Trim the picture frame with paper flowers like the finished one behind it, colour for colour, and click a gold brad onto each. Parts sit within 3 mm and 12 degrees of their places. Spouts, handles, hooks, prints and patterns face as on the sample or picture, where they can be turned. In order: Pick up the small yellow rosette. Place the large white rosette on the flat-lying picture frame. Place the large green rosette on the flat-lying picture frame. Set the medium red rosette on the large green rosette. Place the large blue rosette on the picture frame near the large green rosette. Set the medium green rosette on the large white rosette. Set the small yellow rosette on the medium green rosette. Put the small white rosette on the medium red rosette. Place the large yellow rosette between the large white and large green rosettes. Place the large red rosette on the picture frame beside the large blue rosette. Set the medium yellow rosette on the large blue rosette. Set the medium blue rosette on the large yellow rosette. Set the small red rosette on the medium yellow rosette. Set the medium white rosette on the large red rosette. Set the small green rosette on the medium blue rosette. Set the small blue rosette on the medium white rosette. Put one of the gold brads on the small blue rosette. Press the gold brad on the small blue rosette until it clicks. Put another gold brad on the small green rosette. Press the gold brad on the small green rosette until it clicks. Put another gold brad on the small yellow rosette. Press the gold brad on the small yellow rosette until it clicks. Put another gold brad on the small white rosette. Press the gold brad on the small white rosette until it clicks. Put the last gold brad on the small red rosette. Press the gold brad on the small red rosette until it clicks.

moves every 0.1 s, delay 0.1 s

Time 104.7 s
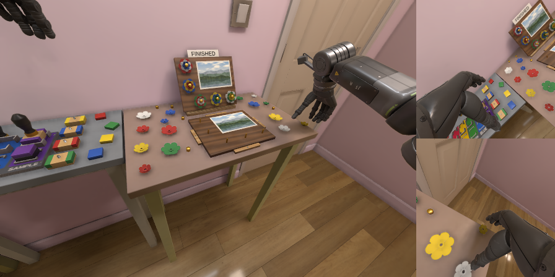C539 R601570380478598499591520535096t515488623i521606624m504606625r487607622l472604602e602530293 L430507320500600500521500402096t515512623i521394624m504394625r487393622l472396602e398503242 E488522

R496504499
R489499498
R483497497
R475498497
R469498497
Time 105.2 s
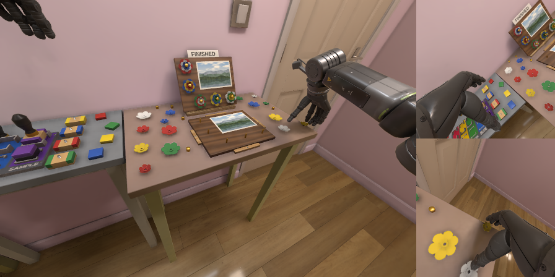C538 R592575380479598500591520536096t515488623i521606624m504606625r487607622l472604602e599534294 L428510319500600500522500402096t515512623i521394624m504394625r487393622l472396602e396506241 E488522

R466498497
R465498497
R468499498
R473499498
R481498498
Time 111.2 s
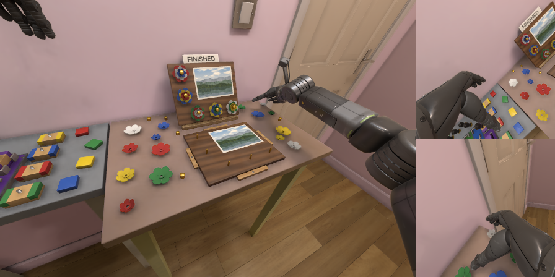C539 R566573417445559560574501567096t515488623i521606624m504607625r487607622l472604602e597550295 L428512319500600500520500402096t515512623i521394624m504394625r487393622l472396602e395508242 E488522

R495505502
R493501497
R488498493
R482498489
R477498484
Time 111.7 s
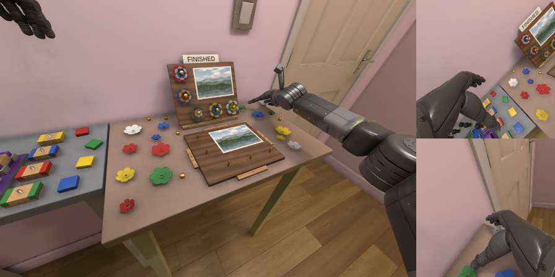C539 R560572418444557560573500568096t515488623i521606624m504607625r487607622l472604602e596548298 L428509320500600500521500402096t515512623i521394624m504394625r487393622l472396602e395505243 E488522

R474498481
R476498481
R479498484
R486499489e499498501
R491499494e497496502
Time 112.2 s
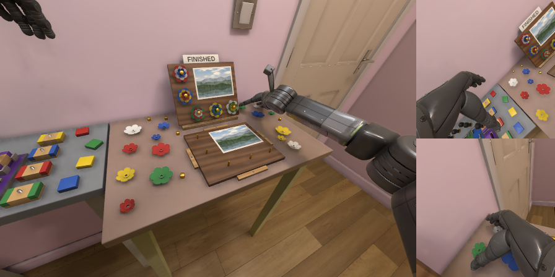C539 R549571411444557560574500568096t515488623i521606624m504607625r487607622l472604602e599547297 L428509320500600500521500402096t515512623i521394624m504394625r487393622l472396602e395505243 E488522

R498497498
R504493502
R510484505
R512477507
R508481505
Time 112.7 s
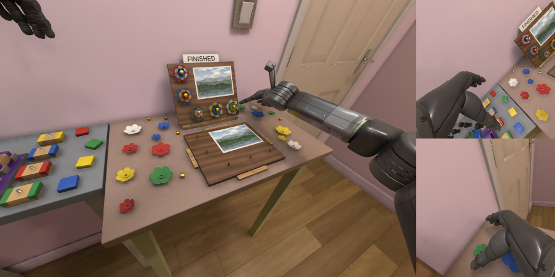C539 R553569410445557561574500567096t515488623i521606624m504607625r487607622l472604602e598547294 L428511318500600500520500402096t515512623i521394624m504394625r487393622l472396602e395508242 E488522

hold
R500498499
hold
hold
hold
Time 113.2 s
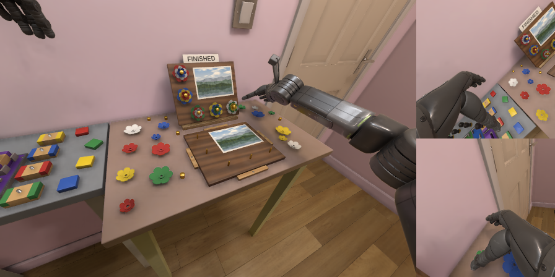C539 R554567410445557561574500567096t515488623i521606624m504607625r487607622l472604602e598546294 L428511318500600500520500402096t515512623i521394624m504394625r487393622l472396602e395508242 E488522

hold
hold
hold
hold
hold
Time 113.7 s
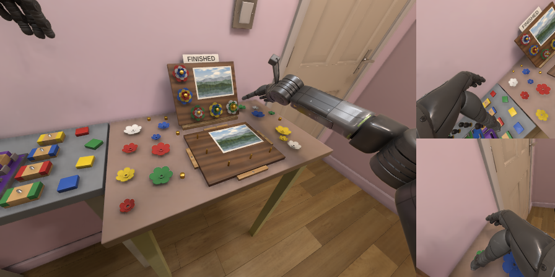C539 R554567410445557561574500567096t515488623i521606624m504607625r487607622l472604602e598546294 L428511318500600500520500402096t515512623i521394624m504394625r487393622l472396602e395508242 E488522

Rm500499500
Ri498500500m500488501r500494501l500499500
Ri496500500m500457488r500467498l502482507
Ri495500500m501442464r502439474l505451500
Ri496500500m502457455r502445453l507438474
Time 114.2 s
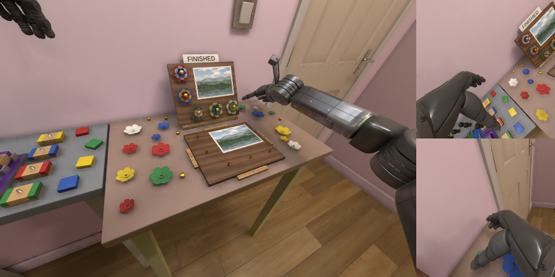C539 R554567410445557561574500567081t515488623i517606624m504562612r486569617l473582609e598546294 L428511318500600500520500402096t515512623i521394624m504394625r487393622l472396602e395508242 E488522

Rm502481466r505471452l505457454
Rm501496486r502495473l503486462
Rm500498493r500499491l501500481
Rr500500495l501501493
Rm500500497
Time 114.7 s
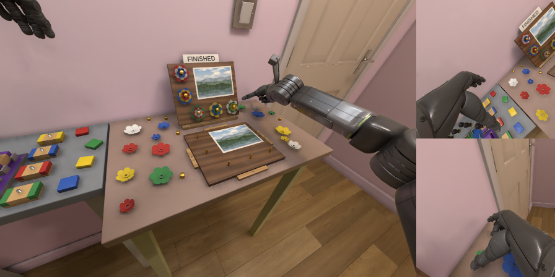C539 R554567410445557561574500567072t515488623i515606624m506543576r490540569l479539561e598546294 L428511318500600500520500402096t515512623i521394624m504394625r487393622l472396602e395508242 E488522

Rr500500498
Rr500500499
B502493500
B504481500
B508466500
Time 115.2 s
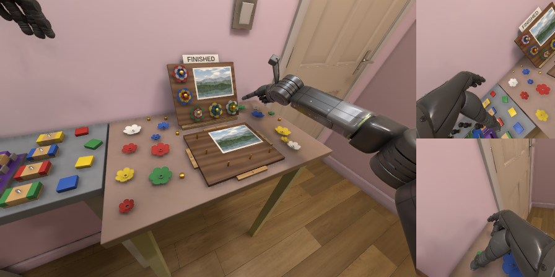C539 R555566411445557561574500567072t515488623i515606624m506544575r490540566l479539560e601547295 L430512319501600500520500402096t515512623i521394624m504394625r487393622l472396602e398508243 E488522

B510454500
B512446500
B513442500
B513444500
B512450500
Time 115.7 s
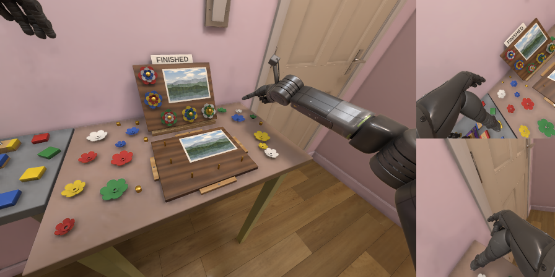C539 R559567413445557561574500567072t515488623i515606624m506544575r490540566l479539560e603546297 L434511321500600500521500402096t515512623i521394624m504394625r487393622l472396602e400507244 E488522

B509459500
B506471501
B503486500
hold
hold
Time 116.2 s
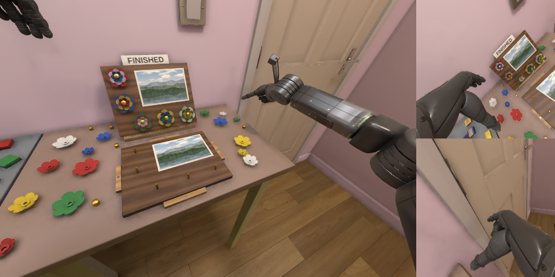C539 R554565411445557561574500567072t515488623i515606624m506544575r490540566l479539560e598544294 L428509320500600500520500402096t515512623i521394624m504394625r487393622l472396602e394505243 E488522

hold
hold
hold
hold
hold
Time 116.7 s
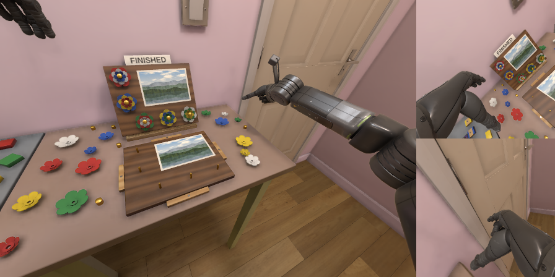C539 R553565411445557561574500567072t515488623i515606624m506544575r490540566l479539560e597544295 L428509319500600500520500402096t515512623i521394624m504394625r487393622l472396602e394506243 E488522

hold
hold
L500499499
R500499499
hold
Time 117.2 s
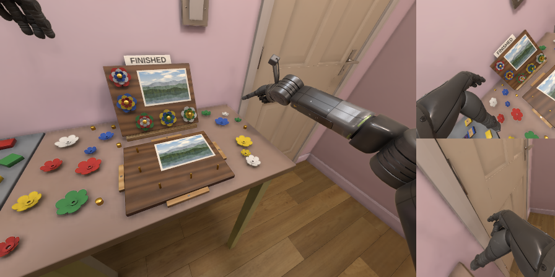C539 R553565411445557561574500567072t515488623i515606624m506544575r490540566l479539560e597544295 L428509319500600500520500402096t515512623i521394624m504394625r487393622l472396602e394506243 E488522

hold
hold
hold
Li499500500m500507500r500502500
Li497500500m500533494r500520501l501508504
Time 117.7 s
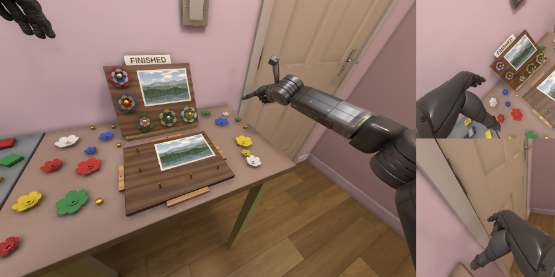C539 R553565411445557561574500567072t515488623i515606624m506544575r490540566l479539560e597544295 L428509319500600500520500402096t515512623i521394624m504395625r487394622l472396602e394506243 E488522

Li495500500m501555473r501551487l503537506
Li495500500m502550457r502562457l507561486
Lm502527461r502541448l506553460
Lr502514463l504526456
Lm500503492r501501487l501504474
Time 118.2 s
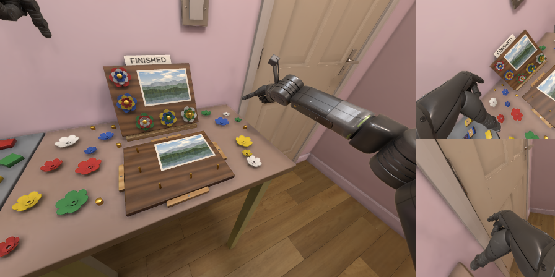C539 R553565411445557561574500567072t515488623i515606624m506544575r490540566l479539560e597544295 L428509319500600500520500402072t515512623i515395624m506456580r490460572l479462571e394506243 E488522

Lm500500495
Lm500500496r500500498
Ll500500498
Lr500500498
Rt500505502i500489502 L501500499500501500500t500495502i500511502r500500498l500500497
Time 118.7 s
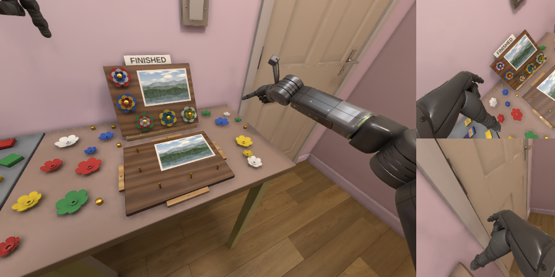C539 R553565411445557561574500567072t515488623i515606624m506544575r490540566l479539560e597544295 L428509319500600500520500402072t515512623i515395624m506457574r490460568l479461562e394506243 E488522

R499498498499500499500t500511501i500484500 L504502499500502500500t500489502i500517500
R498499497i500485497 L511505499500504500500t500489501i500516496
R496498496498500498500t500511500i500488490 L518508500500506500500t500489500i500512489
R495499495497500496500t500510495i501488484 L526513501501509500500t500491495i501511484
R494498494495500495500t500512489i501489487 L534517502501512499500t500490490i501510488
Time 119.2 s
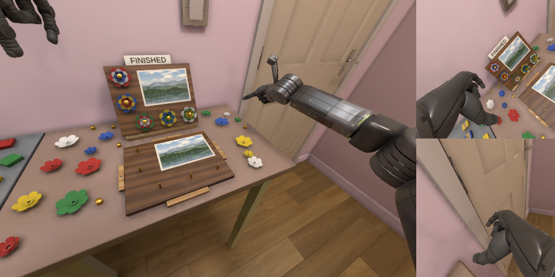C539 R552565410447561559574500567044t515504624i516581615m506544575r490540566l479539560e597543295 L435513320500600500511500401043t515496624i515419614m506457574r490460567l479461560e395507245 E488522

R492499493494500495500t500512484i501490493 L540521502500515499500t500488483i501510493
R491498492494501494500t500509487i500498498 L543523503500516500500t500490486i500503498e507506514
R490499491493501492500t501510492i500496499 L545524503501517500500t501489492i501504500
R488499490492500492500t500504500i501495498m500500499r500500499l500500499 L546523502501517499500t499499501i500503500r500500499
R488499490491500491500t500502499i500498500l500499500 L545523502501517499500t501492499i502511497m500500497r500500497l500499498
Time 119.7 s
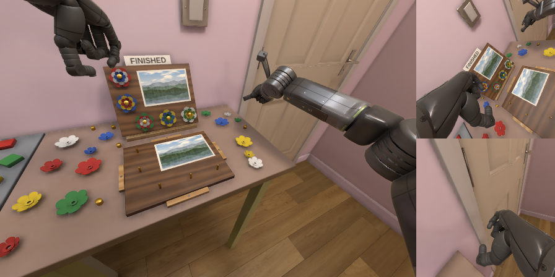C539 R552566406455573552575499566022t516520607i517571607m506544575r490540566l479539559e595539297 L461525323500600501483501402023t516480608i517429608m506457574r490460566l479461560e401511253 E488522

R487500490491500491500t500501499i500499500l500499500 L546524503500517499500t501497499i500501500m500499500r500499500l500499500
R488499490491501491500t501508496i501493498m500500498r500500498l500500499 L545524503500516499500t501496497i501502499m500500499r500499500l500500499e516509520
R488499490491501491500t501500499i500501500m500500501r500500501l500501500 L545524503501516499500t500500499i499495501m500500502r500500501l500500501
R487499490491500491500t501501500m500500501 L545523503501517499500i499497501
R487500489491500491500l500500501 L546523503501517499500i499497501m500500501
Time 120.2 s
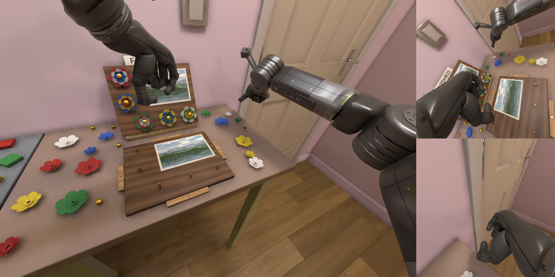C539 R542567401468587538575498566019t517523606i517570607m506544574r491540566l479539559e583535299 L481538324501600501454502411018t517477606i517430607m506456574r490460566l478461559e406516262 E488522

R488500490491501491500t500500501 L545523503501516500500
R488500490491501492500 L545524503501516500500e525515521
R487500490491500492500 L545524503501517499500e528513520
R487501489491500491500 L545524502501517499500
R487502490491501491500 L545523503501517499500
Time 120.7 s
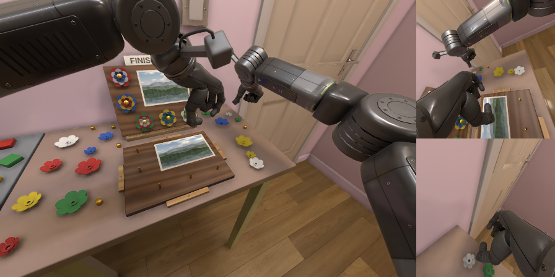C539 R536568396482596524575497566020t517523607i517571607m506544574r491540566l479539560e571532302 L505551326502600502430502428019t516477606i517429608m506456574r490460566l478461560e420523273 E488522

R487503490491501491500 L546524503501517499500
R488504490491500491500 L545523503501516499500
R489504491492500492500 L545523502501516499500e538517513
R489504491493500493500 L543524502500516499500e537510508
R491506492494500494500 L539525502501515499500e536504505
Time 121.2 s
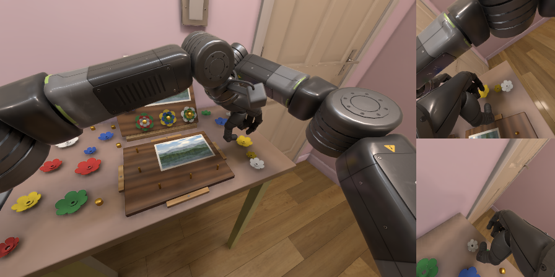C539 R531571391497600509575496566020t517523607i517571607m506544574r491540566l479539560e558532303 L529564328503600501412503452019t516477606i517429608m506456574r490460566l478461560e439532280 E488522

R493507493495501495500 L532524502501512500500e532509504
R494507495496501496500 L523522501501508500500e524514504
R495506496498500497500 L514518500500505499500e514515503
R497505497 L506513500
R499503498500500499500 L501507499
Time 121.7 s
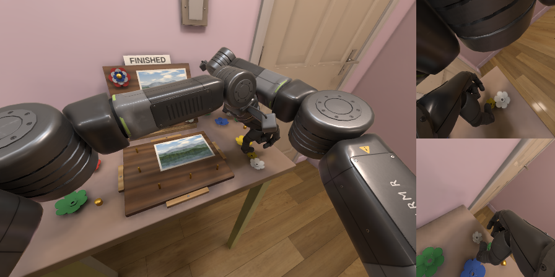C539 R529575389503600503575496566020t517523607i517571607m506544574r491540566l479539560e552534304 L540575329504600501406504465019t516477606i517429608m506456574r490460566l478461560e449536282 E488522

R500501498 L499502499501500500500
hold
L499499499
hold
hold
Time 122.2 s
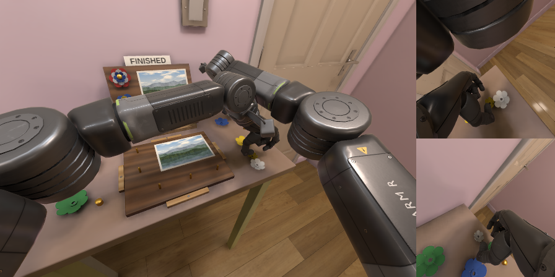C539 R533575390503600503576495565020t517523607i517571607m506544574r491540566l479539560e555534304 L544575330504600502406504466019t516477606i517429608m506456574r490460566l478461560e452536283 E488522

hold
L499498498
L499497497
hold
hold
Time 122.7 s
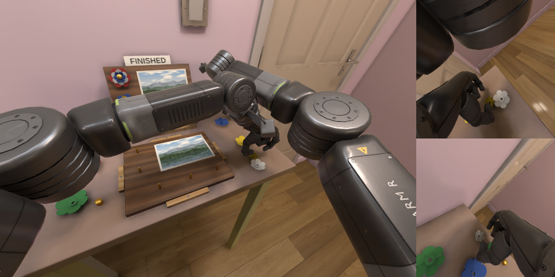C539 R533575390503600503575495565020t517523607i517571607m506544574r491540566l479539560e555534304 L544575330504600502406504466019t516477606i517429608m506456574r490460566l478461560e452536283 E488522

hold
hold
hold
hold
hold
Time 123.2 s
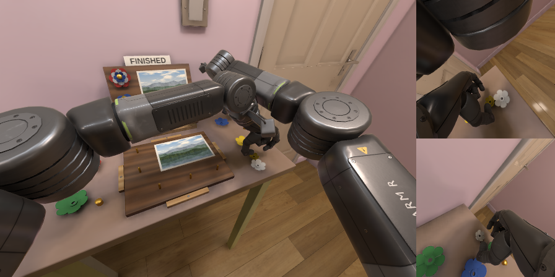C539 R533575390503600503576496565020t517523607i517571607m506544574r491540566l479539560e555534304 L544575330504600502406504466019t516477606i517429608m506456574r490460566l478461560e452536283 E488522

hold
hold
hold
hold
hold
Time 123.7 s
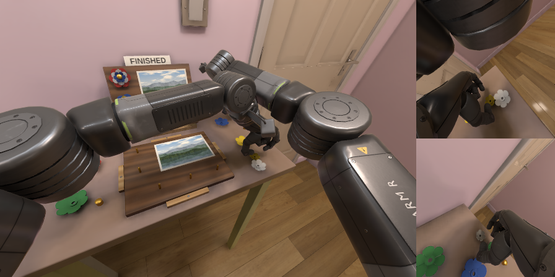C539 R533575390503600503575496565020t517523607i517571607m506544574r491540566l479539560e555534304 L544575330504600502406504466019t516477606i517429608m506456574r490460566l478461560e452536283 E488522

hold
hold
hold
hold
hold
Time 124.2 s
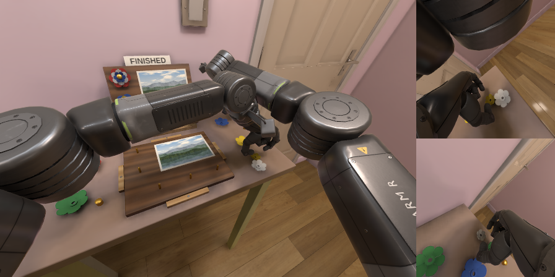C539 R533575390503600503575496565020t517523607i517571607m506544574r491540566l479539560e555534304 L544575330504600502406504466019t516477606i517429608m506456574r490460566l478461560e452536283 E488522

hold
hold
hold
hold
R502500499500498500500
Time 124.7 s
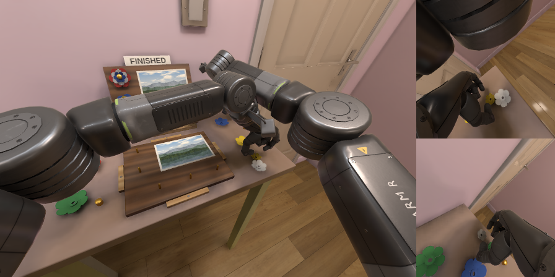C539 R533575390503600503575496565020t517523607i517571607m506544574r491540566l479539560e555534304 L544575330504600502406504466019t516477606i517429608m506456574r490460566l478461560e452536283 E488522

R505501501500495500500
R507503502500494500500 L499499499
R506503501500495500500
R504504500500496500500
R503504500500497500500
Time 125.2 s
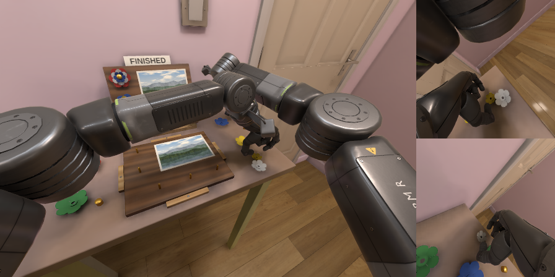C539 R535577391503600503570496572020t517523607i517571607m506544574r491540566l479539560e561534304 L543575330504600502406504466019t516477606i517429608m506456574r490460566l478461560e452536283 E488522

R502505500
R500505499t500503500i500498501
R500503498t500505500i500496501
R499501498i500495500
Ri500495500
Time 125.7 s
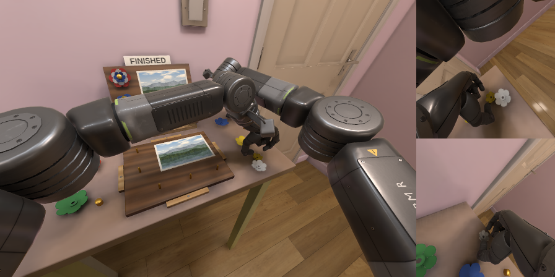C539 R536580391503600503569496572014t517527607i517568608m506544574r491540566l479539560e562535305 L543575330504600502406504466019t516477606i517429608m506456574r490460566l478461560e452536283 E488522

Ri500497500
R500499499t500501500i500498500
Rt500499499i500498499m500500499r500500499l500500499
Ri500497499m500500498r500500498l500500498
Rt500500499i500498499m500500497r500500497
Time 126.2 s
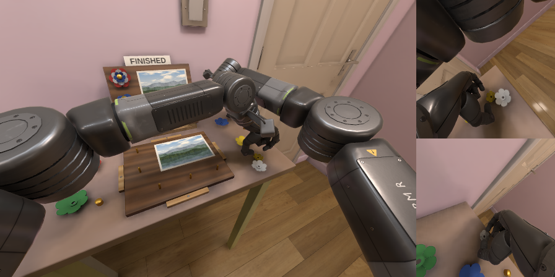C539 R536580391503600503569496572012t517527606i518564608m506544573r491540566l479539559e562536305 L543575330504600502406504466019t516477606i517429608m506456574r490460566l478461560e452536283 E488522

Ri500498500l500500498
R499497498r499501498
R499495498t501501501i500501501m500500502r500500502l500500502
R499492498i500502500r500500502l500500502
R499493498t500501501r500500502
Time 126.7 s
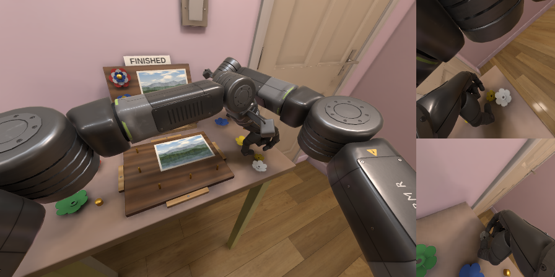C539 R536579391503600503569496572010t518529606i518564608m506543573r490540565l478539559e562535305 L543575330504600502406504466019t516477606i517429608m506456574r490460566l478461560e452536283 E488522

Rm500500502r500500501l501500501
hold
Rm500500501
hold
hold
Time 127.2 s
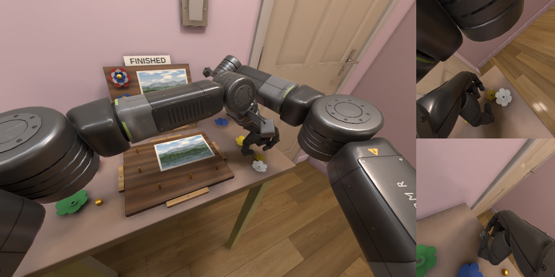C539 R536578391503600503569496572010t517529607i518565608m506543574r490540566l479539560e561535304 L543575330504600502406504466019t516477606i517429608m506456574r490460566l478461560e452536283 E488522

R497492496
R495487493
R491486490
R490490488
R492494491
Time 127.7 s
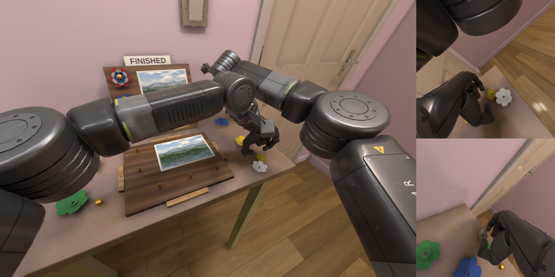C539 R533574388503600503569496572010t517529607i518565608m506543574r490540566l479539560e562532304 L543575330504600502406504466019t516477606i517429608m506456574r490460566l478461560e452536283 E488522

hold
hold
hold
hold
hold
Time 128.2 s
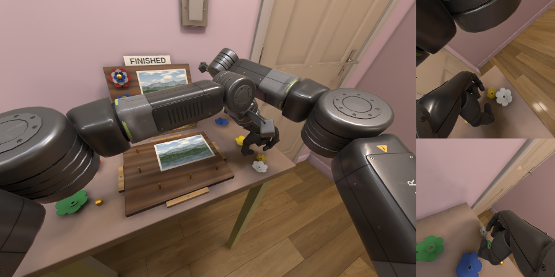C539 R532574387503600503569496572010t517529607i518565608m506543574r490540566l479539560e562532304 L544575330504600502406504466019t516477606i517429608m506456574r490460566l478461560e452536283 E488522

hold
hold
hold
hold
hold
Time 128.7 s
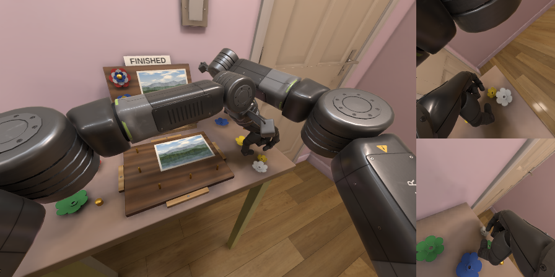C539 R532574387503600503569496572010t517529607i518565608m506543574r490540566l479539560e562532304 L544575330504600502406504466019t516477606i517429608m506456574r490460566l478461560e452536283 E488522

hold
hold
hold
R500499499500498500500t500497500i500503500
R501499499500496500500t499494500i499506500
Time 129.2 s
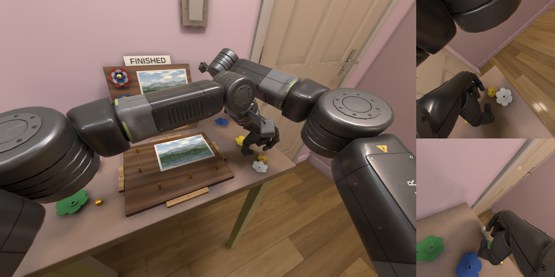C539 R532574387503600503568496573011t517528607i518566608m506543574r490540566l479539560e562532304 L543575330504600502406504466019t516477606i517429608m506456574r490460566l478461560e452536283 E488522

R502499499500493500500
R503498499500490500500
R505499499500487500500
R506499500500484500500
R506500501500482500500
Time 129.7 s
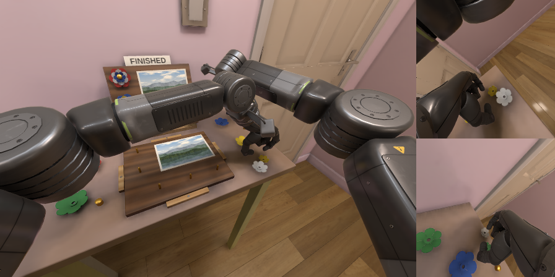C539 R534574388503600503553496585019t516523607i517571608m506543574r490540566l479539560e571532303 L544575330504600502406504466019t516477606i517429608m506456574r490460566l478461560e452536283 E488522

R506499501501481501500
R507500500501480501500
R507500500500480500500
R507500501500480500500
R507499501500481500500
